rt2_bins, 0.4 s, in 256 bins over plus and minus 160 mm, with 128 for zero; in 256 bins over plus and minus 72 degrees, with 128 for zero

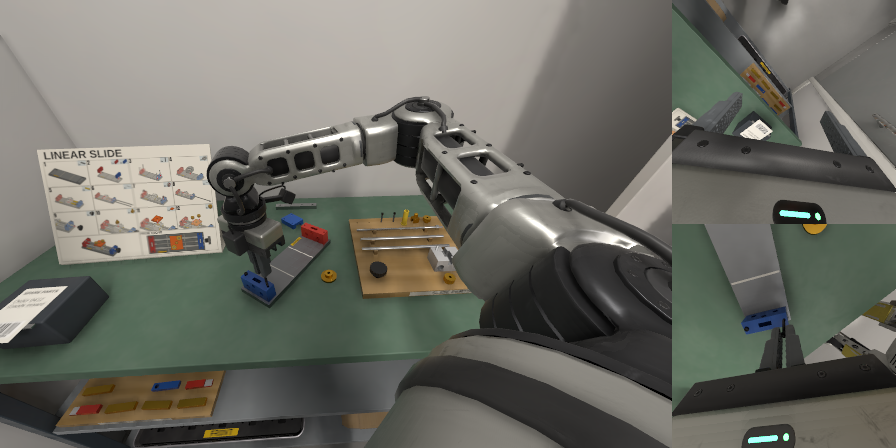R 437 -166 107, -1 -1 -100, -96 -28 1, 7. L 420 262 301, 0 0 -100, 0 100 0, 110. Base. Head -43 36. Camera 104 -60 448, 59 -55 -59, -68 -73 0

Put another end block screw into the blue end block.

0 128 128 121 128 128 128 255 128 128 128 128 128 128 0 128 128 128 128 128
